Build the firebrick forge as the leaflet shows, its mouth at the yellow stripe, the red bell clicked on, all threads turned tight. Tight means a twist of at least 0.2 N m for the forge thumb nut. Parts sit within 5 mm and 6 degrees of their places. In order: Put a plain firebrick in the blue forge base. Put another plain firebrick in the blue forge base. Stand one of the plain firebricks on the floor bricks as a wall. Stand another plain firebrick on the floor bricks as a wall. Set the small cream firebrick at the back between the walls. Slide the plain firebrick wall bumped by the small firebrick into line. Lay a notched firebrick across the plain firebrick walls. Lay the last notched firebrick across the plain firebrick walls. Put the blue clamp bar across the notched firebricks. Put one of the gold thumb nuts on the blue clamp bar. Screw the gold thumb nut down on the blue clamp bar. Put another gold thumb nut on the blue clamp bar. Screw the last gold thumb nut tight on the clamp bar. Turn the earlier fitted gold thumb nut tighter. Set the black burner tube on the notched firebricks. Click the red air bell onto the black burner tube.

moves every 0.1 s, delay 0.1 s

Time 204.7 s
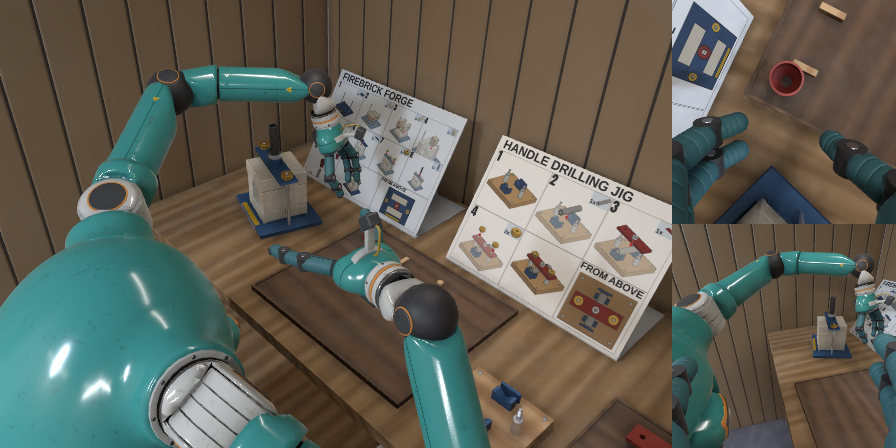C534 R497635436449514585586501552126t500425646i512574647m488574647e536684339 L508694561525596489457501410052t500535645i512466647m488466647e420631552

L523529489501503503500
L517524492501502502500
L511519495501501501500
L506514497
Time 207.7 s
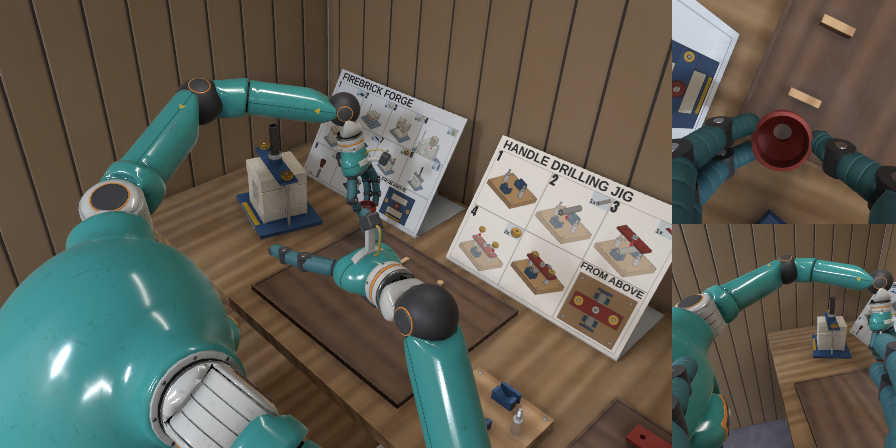C534 R497635436448514585585501552126t500425646i512574647m488574647e537684340 L513698559522597491459501409034t500526645i512474646m488474646e425630550

L467466518499486500500
L466465518500485500500
L466466518500485501500
L466467518500485501500
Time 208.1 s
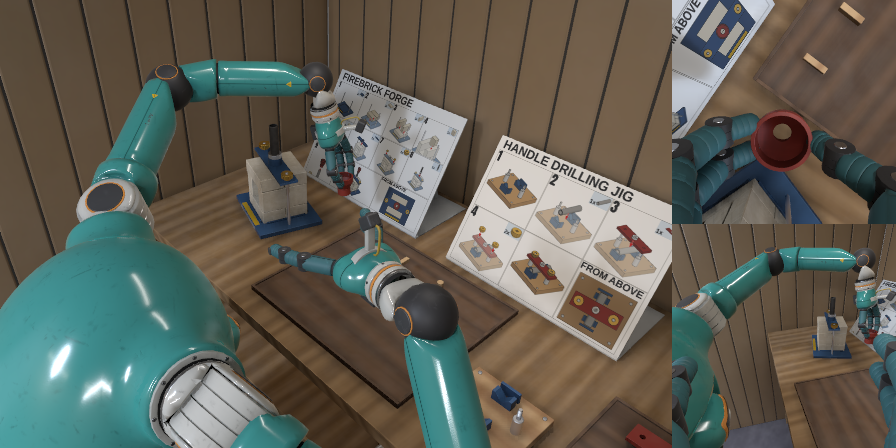C534 R497635436448514585585501552126t500425646i512574647m488574647e537684340 L499683567524597496480500402034t500526644i512474646m488474646e411625551

L466466518500485500500
L466466518500485500500
L466466518500485500500
L466466518500485501500
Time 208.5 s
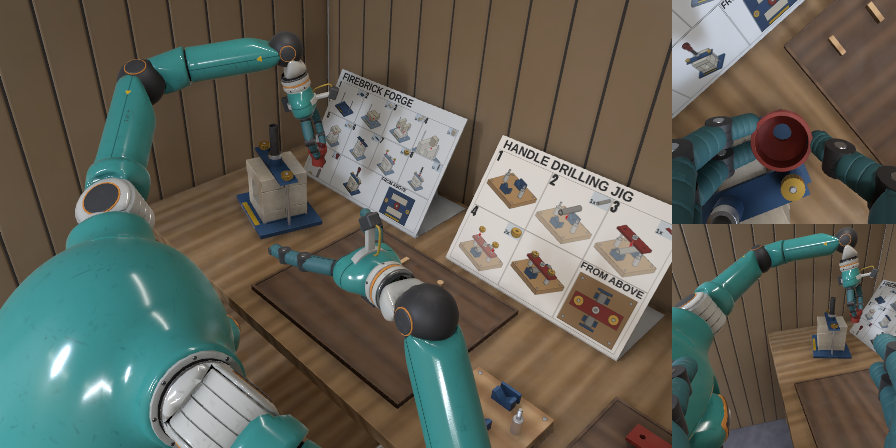C534 R497635436448514585585501552126t500425646i512574647m488574647e537684340 L484669574525597501503500400034t500526644i512474646m488474646e398624550

L466466518499485501500
L468468518500486500500
L470472516500487500500e487495496
L474479514500488500500
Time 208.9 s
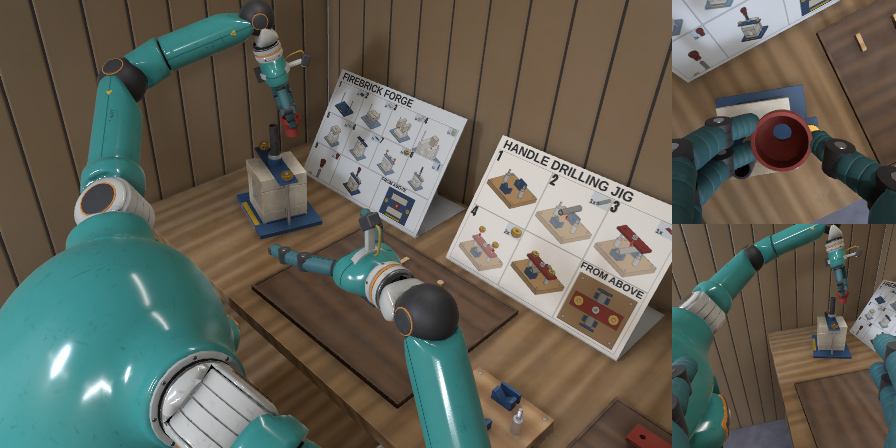C534 R497635436448514585585501552126t500425646i512574647m488574647e537684340 L470654582524597506525500403034t500526644i512474646m488474646e391622549

L478489512500490501500
L487501507500494501500
L495507503
L499507500500499500500
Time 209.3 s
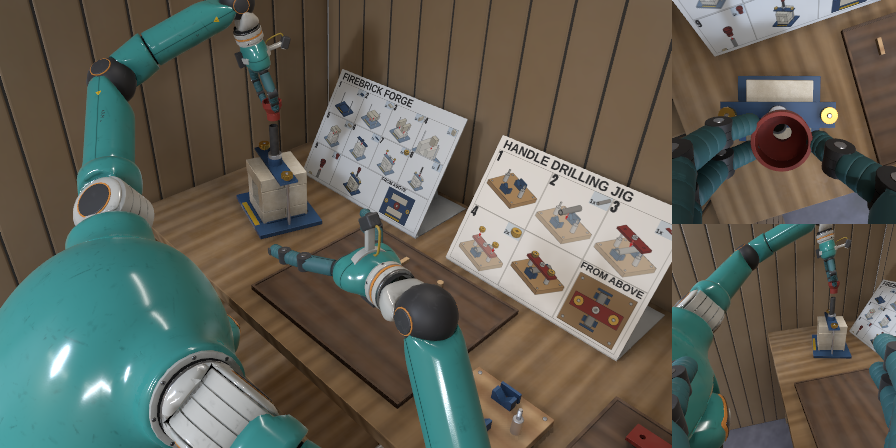C534 R497635436448514585585501552126t500425646i512574647m488574647e537684340 L462651587523597509537500407034t500526644i512474646m488474646e388623548

hold
hold
hold
L502502502500500502500
L502505503500500504500
